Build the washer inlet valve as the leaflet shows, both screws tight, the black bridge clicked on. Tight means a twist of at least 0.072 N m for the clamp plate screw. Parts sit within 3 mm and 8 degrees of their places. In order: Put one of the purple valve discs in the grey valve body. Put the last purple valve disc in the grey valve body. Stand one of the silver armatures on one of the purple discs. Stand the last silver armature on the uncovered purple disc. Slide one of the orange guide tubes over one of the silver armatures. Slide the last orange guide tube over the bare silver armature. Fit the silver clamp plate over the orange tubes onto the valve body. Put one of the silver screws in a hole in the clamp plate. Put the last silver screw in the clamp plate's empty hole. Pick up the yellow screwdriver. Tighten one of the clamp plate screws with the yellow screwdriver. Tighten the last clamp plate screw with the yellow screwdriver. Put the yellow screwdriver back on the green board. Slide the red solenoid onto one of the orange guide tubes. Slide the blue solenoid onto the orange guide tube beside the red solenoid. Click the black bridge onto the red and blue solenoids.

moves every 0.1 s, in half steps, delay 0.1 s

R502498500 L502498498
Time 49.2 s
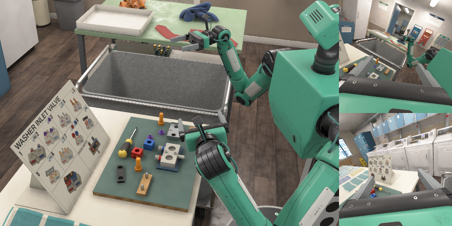C535 R514678633409507459460511591110e607755665 L529670489491507599597478510110e588741429

R502494498 L502496500
R504488498e498490500 L504490500e500490500
R504480498e500480498 L504480500e500480502
R504470500e502470498 L504470498e500470502
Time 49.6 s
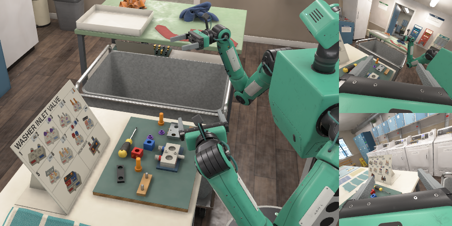C535 R514676633409507459460511591110e607753665 L529668490491507599597478510110e588739429

R504460500e500462500 L504462498e500462500
R502452500e496456502 L502454498e498456500
R502446498e492450506 L502446500e494450500
R502446498e492450508 L502446500e494450498
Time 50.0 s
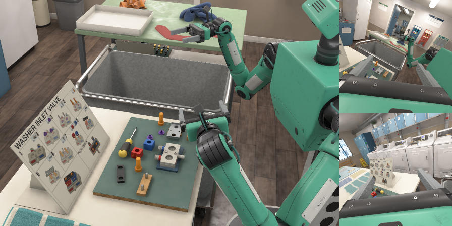C535 R514666633409507459460511591110e606744666 L529658489491507599597478510110e587730429

R504452500e496454504 L504452500e496454500
R504458500e500460500 L504458498e500460500
R502460498e502462498 L502460498e500462502
R502458498e500460498 L502460498e500460502
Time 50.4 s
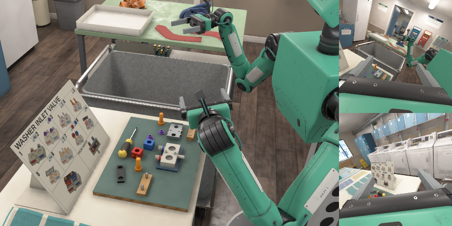C535 R514657633409507459460511591110e606734666 L529648490491507599597478510110e587720429

R504456500e500458500 L502456498e500458500
R504454500e498456502 L504454500e498456500
R504458498e500458500 L504458500e500458500
R502458498e498458500 L504458500e500460500
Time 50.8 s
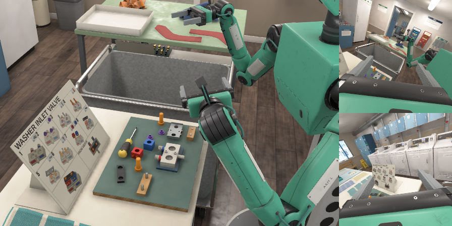C535 R514647633409507459460511591110e606725666 L529639490491507599597478510110e587711429

R502458498e498460500 L502458498e500460502
R502456500e498458500 L502456498e498458502
R504456500e500458500 L504458498e500458500
R504456500e500458500 L504456498e500458500
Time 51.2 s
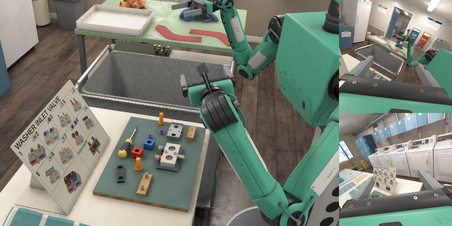C535 R514638634409507459460511591110e606716666 L529630489491507599597478510110e587702429

R504456498e500458500 L504458500e500458502
R504456498e498458500 L502456500e498458502
R502458498e500460500 L502458498e500460500
R502458500e498458500 L504458498e500458500
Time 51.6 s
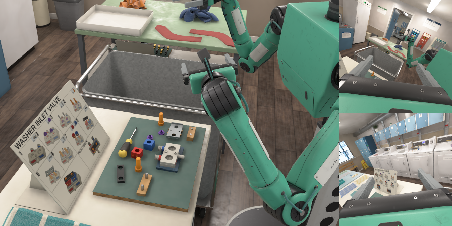C535 R514629633409507459460511591110e606707666 L529621490491507599597478510110e587692429

R504456500e498458500 L504458498e500460500
R504456498e498460500 L504458500e500460502
R504460498e502460498 L504460500e500460502
R504466498e506466494 L502466498e504464502
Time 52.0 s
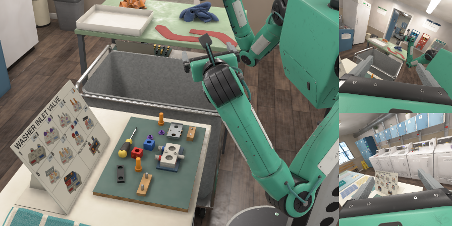C535 R514620633409507459460511591110e606698666 L529612490491507599597478510110e587684429

R504476500e506474492 L502476498e506474502
R502486500e502486496 L504486498e502486502
R502492498
hold
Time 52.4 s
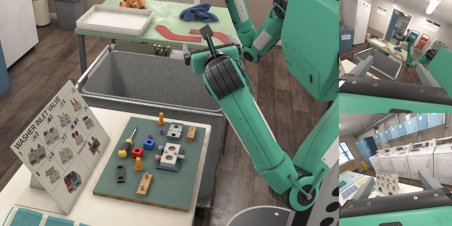C535 R514617633409508459460511591110e607694665 L529609489491507599597478510110e588680429

hold
hold
hold
B500502500
B502509500
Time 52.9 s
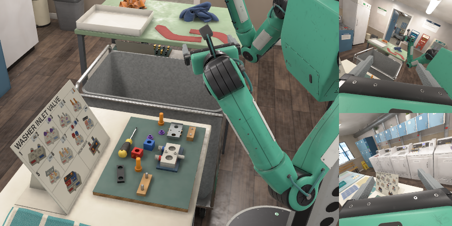C535 R514617633409507459460511591110e607694665 L529609489491507599597478510110e588680429

B504520500
B506532500
B508543500
B510551500
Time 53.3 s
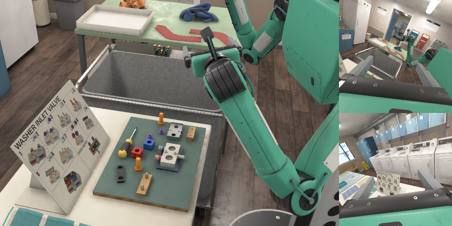C535 R514618627409507459460511591110e607694657 L529609483491507599597478510110e589680421

B511558500
B511562500
B512563500
B512562500
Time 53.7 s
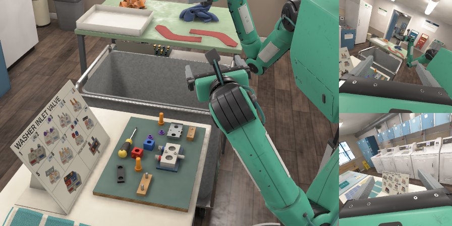C535 R515617596409508459460511591110e608694625 L530609453491507599597478510110e590680389

B511559500
B510553500
B508546501
B507537501
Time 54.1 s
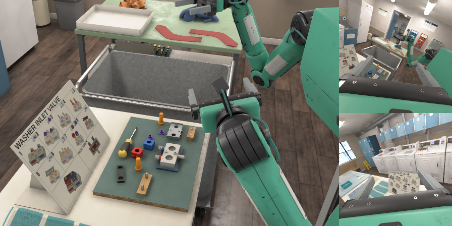C535 R516617570409508459460511591110e609694601 L531609427491507599597478510110e591680365

B505525500
B503513500
hold
hold
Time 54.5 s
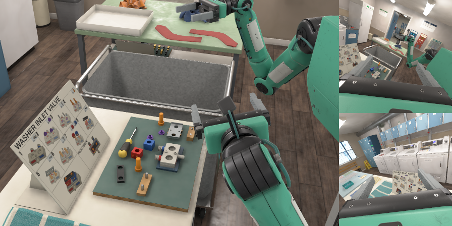C535 R517617560409508459460511591110e610694593 L532609417491507599597478510110e591680357

hold
hold
hold
hold
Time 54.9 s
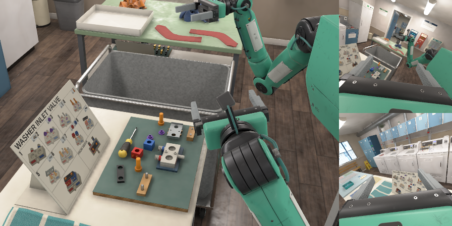C535 R516617562409507459459511591110e609694594 L532609419491507599597478510110e591680358

R502496494500498502500
R502492488498494504500
R502486476496490506500e494496504
R502480460494484508500e494492510
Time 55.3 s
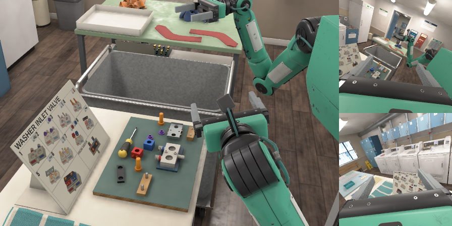C535 R516616560410505456457511589110e609694594 L532609418491507599597478510110e591680358

R502474446492478512500e490490510
R504466438488474514500e486490508
R506460430482470516500e484488508
R510456426478468516500e482488510
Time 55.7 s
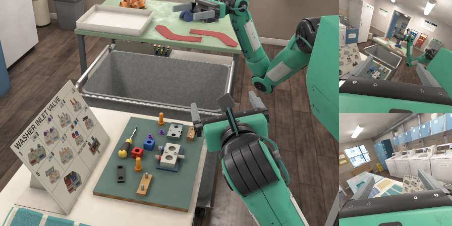C535 R516610548419494441441513580110e606692596 L532609418491507599597478510110e591680358

R514452428474466516500e480486510
R516448430468464514500e478484512
R514448436462466510500e478482512
R510450446458468506500e476482512
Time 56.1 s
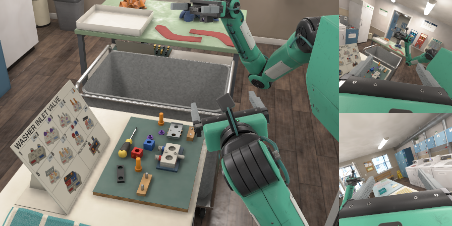C535 R518600532439471426421521558110e602688599 L532609418491507599597478510110e591680358

R500454458452472500500e476480514
R486462470448478492500e476478514
R472474482448484484500e476478514
R454492492448490476500e476476514
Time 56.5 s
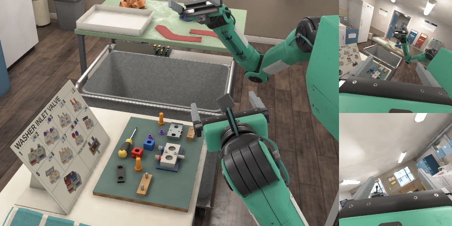C535 R516591524451446431413540530110e597683602 L532609418491507599597478510110e591680358

R434518500450498464500
R418546504456504454500
R410576506462510446500e478474514
R406608506468518438500e478474514
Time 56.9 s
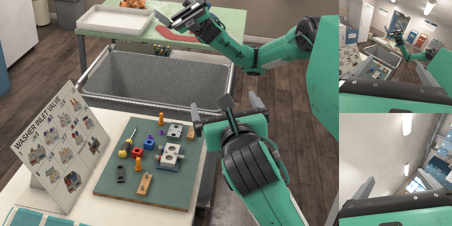C535 R500597524435441452429570510110e593678605 L532609418491507599597478510110e591680358

R412642506480524432500e480468516
R426672510492526426500e482464520
R444698516504528422500
R468716524520530420500
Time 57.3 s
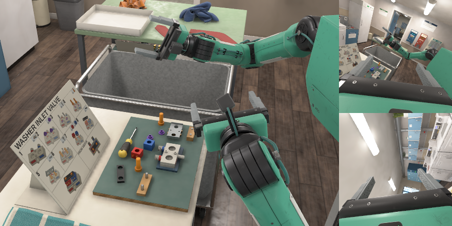C535 R482631525406479472476597508110e590671609 L532609418491507599597478510110e591680358

R494722536536528422500
R518710550550520426500
R532684566560512434500e480446520
R540652578562504440500e480442520
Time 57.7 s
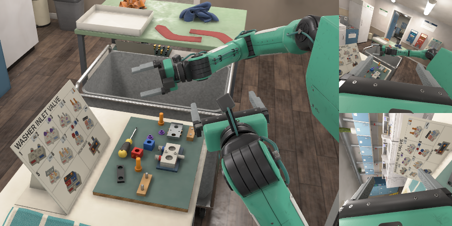C535 R481678534408538493533587536110e586660614 L531609418491507599597478510110e591680358

R544624588560498446500e484446518
R544600594556496452500e490454516
R544580594550494456500e494458514
R546564590544494460500e496462512
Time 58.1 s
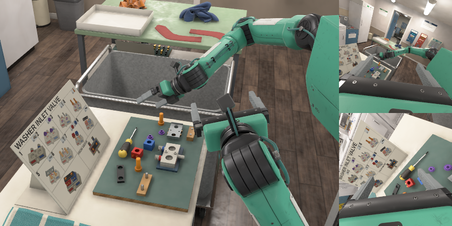C535 R490705554429568516558545568110e585648619 L532609418491507599597478510110e591680358

R544548582536494464500e498468510
R538536572530496470500e500476508
R534526558524498476500e498482504
R528516544516498482500
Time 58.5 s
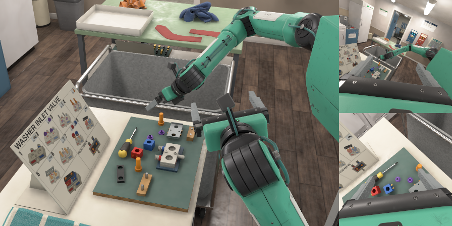C535 R498716571446578533562510578110e585642621 L532609418491507599597478510110e591680358

R518508526510498488500
R510502512506500494500
hold
hold
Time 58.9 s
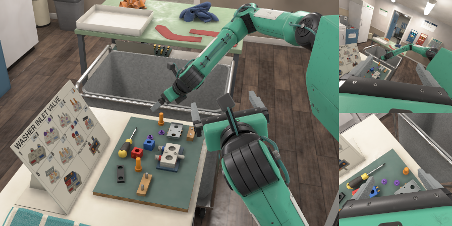C535 R501718576452579538562500579110e585640622 L532609418491507599597478510110e591680358

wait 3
R504496498
R506494498
hold
hold
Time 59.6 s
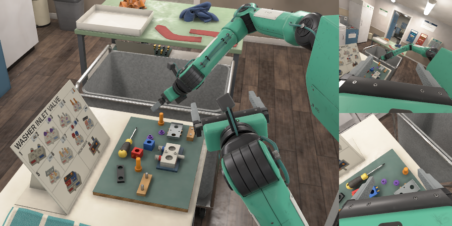C535 R502717576452579538562500579110e586640622 L532609418491507599597478510110e591680358

R502498498
R502500498500500500460
R500514496500500500460
R500532494498500500460
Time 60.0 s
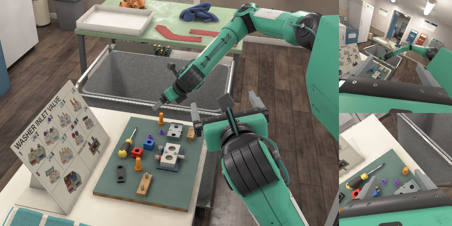C535 R501719576452579538562500579074e585641621 L532609418491507599597478510110e591680358

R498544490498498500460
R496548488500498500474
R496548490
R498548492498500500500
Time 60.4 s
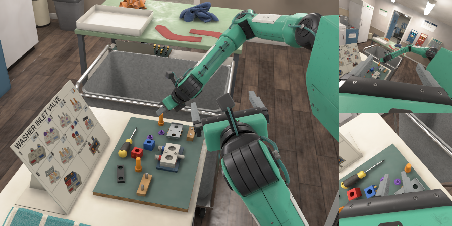C535 R500729574452580537561500579029e584648618 L531609418491507599597478510110e591680358

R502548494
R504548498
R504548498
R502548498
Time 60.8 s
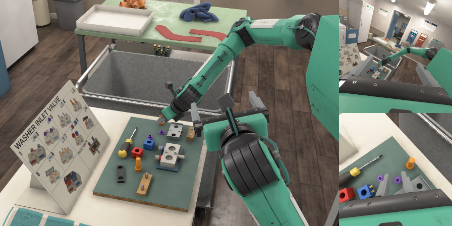C535 R500741573452580536561501579029e583654616 L532609418491507599597478510110e591680358

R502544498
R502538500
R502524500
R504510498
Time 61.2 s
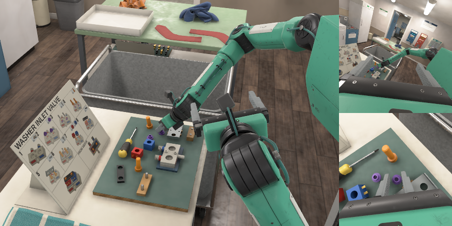C535 R500749573452580536561501579029e583659613 L531609418491507599597478510110e591680358

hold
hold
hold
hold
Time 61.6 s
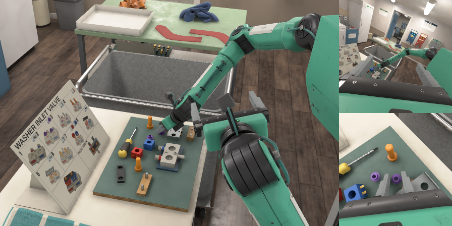C535 R500750573452580536561501579029e583659613 L532609418491507599597478510110e591680358

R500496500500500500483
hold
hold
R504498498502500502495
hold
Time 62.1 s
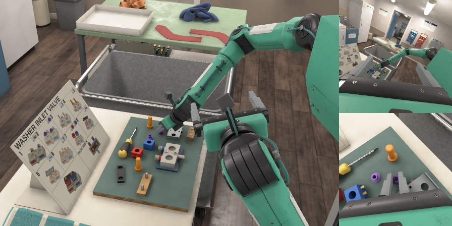C535 R500749573452580536561501579015e583659613 L532609418491507599597478510110e591680358

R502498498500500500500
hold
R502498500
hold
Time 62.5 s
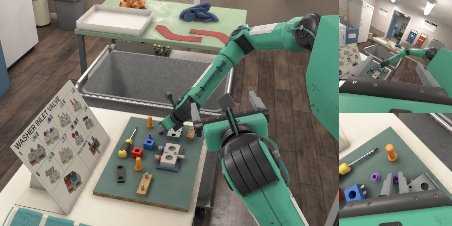C535 R500749573452580536561501579015e583659613 L532609418491507599597478510110e591680358

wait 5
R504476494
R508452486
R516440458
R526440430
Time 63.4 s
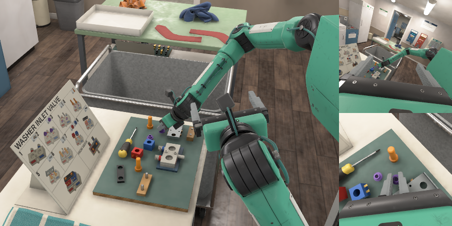C535 R501743571452580536561501579015e582657614 L531609418491507599597478510110e591680358

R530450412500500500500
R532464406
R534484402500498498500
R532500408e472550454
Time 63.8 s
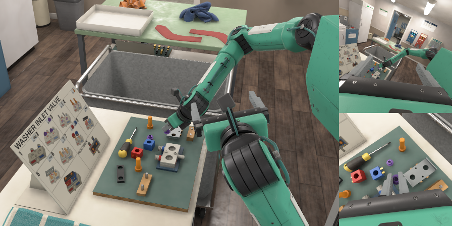C535 R508734552452580536561501579015e579664609 L532609418491507599597478510110e591680358

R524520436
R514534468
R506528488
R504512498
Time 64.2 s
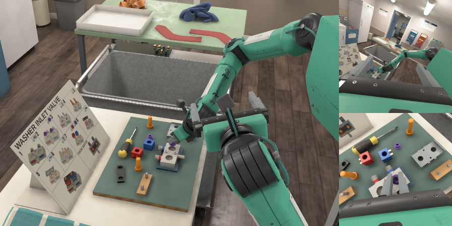C535 R512739541452580536561500580015e576671603 L531609418491507599597478510110e591680358

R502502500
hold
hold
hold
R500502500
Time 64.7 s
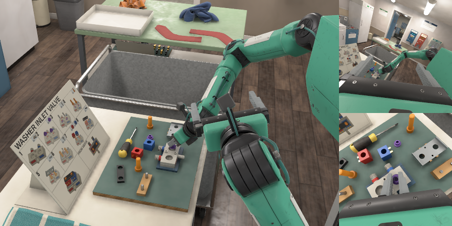C535 R512740540452580536560501580015e576671603 L532609418491507599597478510110e591680358

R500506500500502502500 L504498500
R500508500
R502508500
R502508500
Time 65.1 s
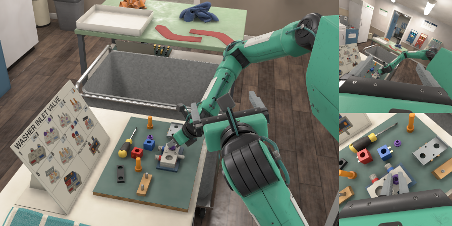C535 R511741540452580536561501579015e577672602 L532609418491507599597478510110e591680358

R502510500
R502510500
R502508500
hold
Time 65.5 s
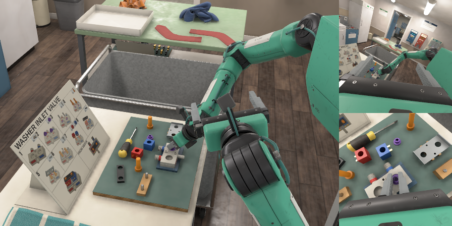C535 R511744541452580536561501579015e577673601 L532609418491507599597478510110e591680358

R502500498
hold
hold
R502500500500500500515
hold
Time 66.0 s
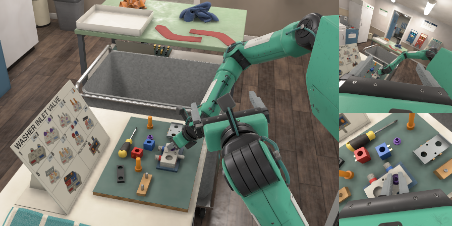C535 R511744541452580536561501579018e577673601 L532609418491507599597478510110e591680358

hold
hold
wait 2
R502490500
R500470502
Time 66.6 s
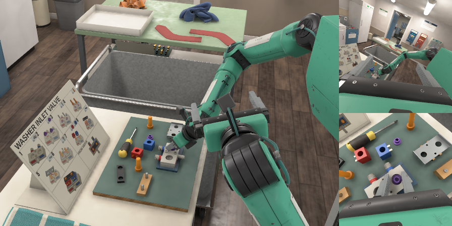C535 R511744541452580536561501579030e577672602 L532609418491507599597478510110e591680358

R482458520500498500500
R460462546500496500500
R444472562500494502500
R436484570500492502500
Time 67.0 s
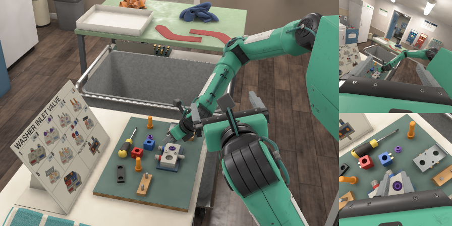C535 R505736547451580535559501580030e576665607 L532609418491507599597478510110e591680358

R434498570500492502500
R438510568500492502500
R452520554502494502500
R474530530
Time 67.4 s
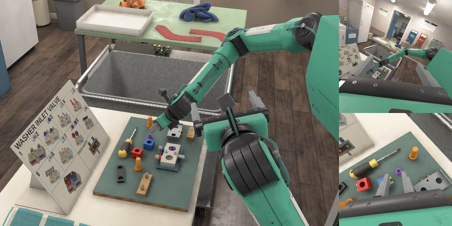C535 R490738562448579533555501584030e577660610 L532609418491507599597478510110e591680358

R492530508
R500516502
hold
R504500498
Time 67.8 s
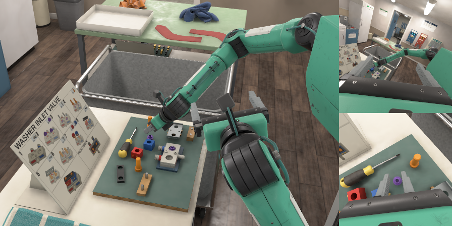C535 R488743565447579533554501584030e576662609 L532609418491507599597478510110e591680358

hold
hold
hold
R502508498
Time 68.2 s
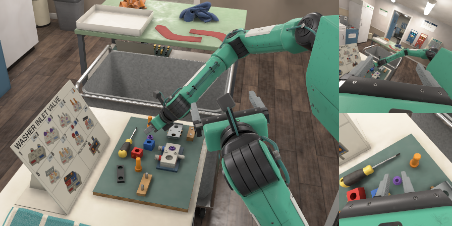C535 R488743564447579533554501584030e576662609 L532609418491507599597478510110e591680358

R504520498500498500500
R504524498
R502520500
R502514500
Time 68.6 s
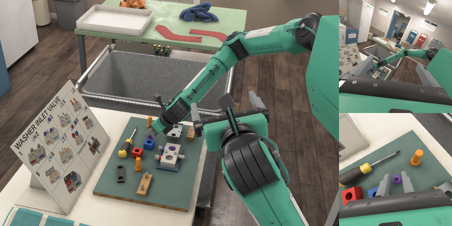C535 R488748564447579532553501585030e576664607 L532609418491507599597478510110e591680358

hold
hold
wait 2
R502498498500500500482
hold
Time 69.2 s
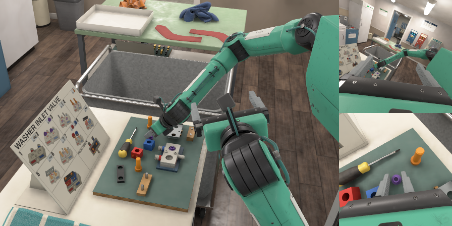C535 R488749564447579532553501585030e576665607 L532609418491507599597478510110e591680358

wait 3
R502498500500500500495
hold
hold
R504472496
R508446488500496500500
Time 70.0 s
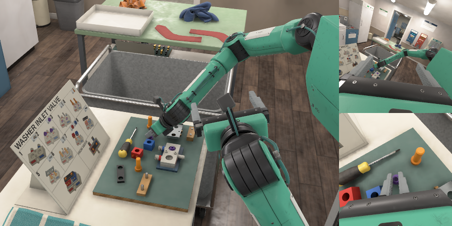C535 R488749564448579532553501585015e577664607 L532609418491507599597478510110e591680358

R520432464500480500500
R532434438500462500500
R540448422500450500500
R542466416500444500500
